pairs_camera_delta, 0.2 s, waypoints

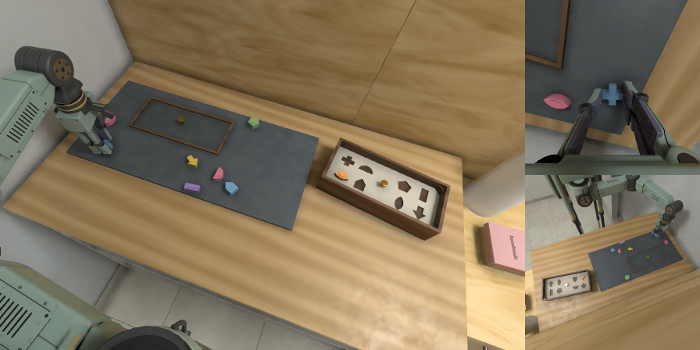R -438 -91 742, -6 49 87, -2 87 -49, 33. Base. Camera 660, 5 -49 -87

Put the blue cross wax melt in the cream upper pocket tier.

position x=+5 y=-10 z=-18 grip=-33 | base forward=+0 left=+0 turn_left=+0.0
